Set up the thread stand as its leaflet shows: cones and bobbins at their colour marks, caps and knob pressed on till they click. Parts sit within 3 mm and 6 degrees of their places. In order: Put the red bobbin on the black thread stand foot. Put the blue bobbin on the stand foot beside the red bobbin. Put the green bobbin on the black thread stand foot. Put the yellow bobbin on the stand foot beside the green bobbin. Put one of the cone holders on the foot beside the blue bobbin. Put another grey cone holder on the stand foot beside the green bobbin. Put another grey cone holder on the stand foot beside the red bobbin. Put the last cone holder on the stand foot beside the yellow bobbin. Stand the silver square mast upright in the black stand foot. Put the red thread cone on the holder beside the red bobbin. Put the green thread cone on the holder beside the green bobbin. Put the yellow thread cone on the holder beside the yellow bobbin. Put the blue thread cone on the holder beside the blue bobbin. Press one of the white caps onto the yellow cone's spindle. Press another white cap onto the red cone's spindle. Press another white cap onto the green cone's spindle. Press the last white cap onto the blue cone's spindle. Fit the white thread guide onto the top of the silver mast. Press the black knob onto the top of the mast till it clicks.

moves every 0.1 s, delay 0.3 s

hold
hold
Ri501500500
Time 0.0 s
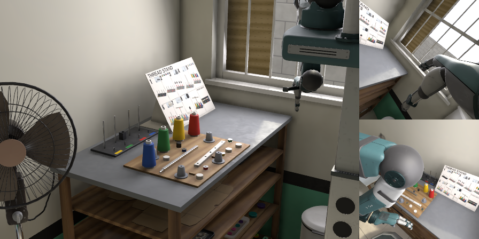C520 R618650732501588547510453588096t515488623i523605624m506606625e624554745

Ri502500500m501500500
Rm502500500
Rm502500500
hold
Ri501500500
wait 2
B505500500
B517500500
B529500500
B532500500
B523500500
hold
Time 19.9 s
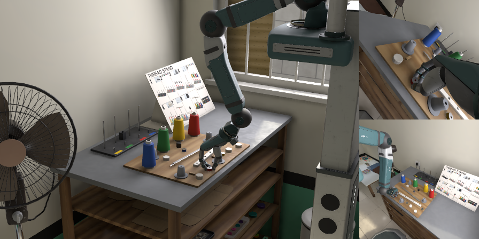C520 R529705686501600500404501529008t515532623i524559624m506551621e529569690

R492489509500502500500t501507499i499498500m500504502
R484477519500504500500t501501500i500498499m500504502
R476469529500506500500t500497500i500499499m500505502
R470470535500507500500
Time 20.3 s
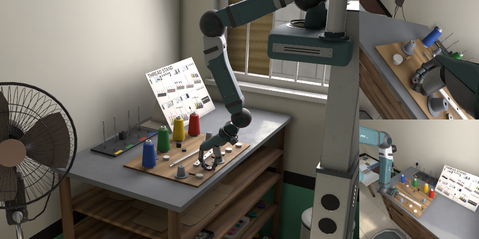C520 R528704686500600500404500529010t515533624i524561626m506553623e529568690

R467474537500507500500
R466476539500506500500t501504499i499497499m500499499
R466477540500506500500t501508499i499496499m500497499
R466478540500505500500t501510498i499495499m500496499
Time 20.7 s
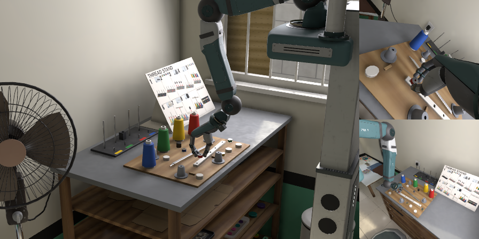C520 R519693697500600500407500537015t514530624i524562625m506558625e528555697

R467478539500505500500i499494499m500497499
R466478540500504500500t502509498i499492498m500497499
R466478540500504500500t502507498i499494498
R466478540500504500500t501505499i499495499m500499500
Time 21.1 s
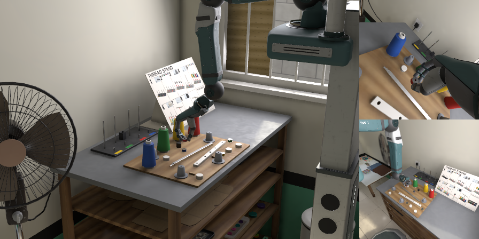C520 R504683713500600500411501545012t514533624i524562625m506557625e530543704

R466478539500503500500t501503499i499496499m500501500
R466478539501503500500t501502499
R467479539501503501500i500496499
R466478539500503501500i500497499
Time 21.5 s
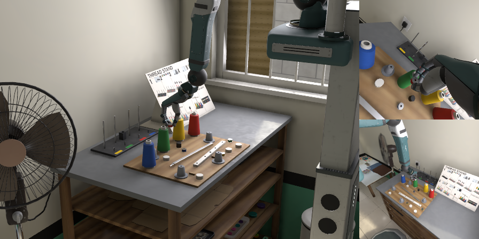C520 R489674730501600499414501551011t515532624i524562626m506556624e533535709

R466478540500503500500i499496499
R467479539500502500500i499496499
R468480537500502500500t501505499m500499500
R475483529t501506499i499495499m500498500
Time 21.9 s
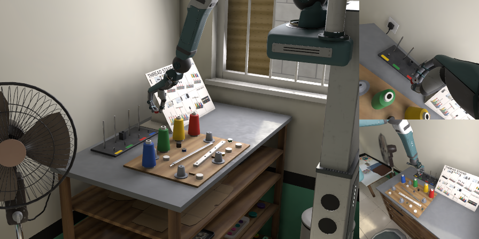C520 R475665746500600499416501554012t514531624i524561626m506557624e535534712

R483488520501501501500t502507499
R492494510t501506499
R498499503t501504499i500496498m500500499
Rt501503500i500497499m500501500
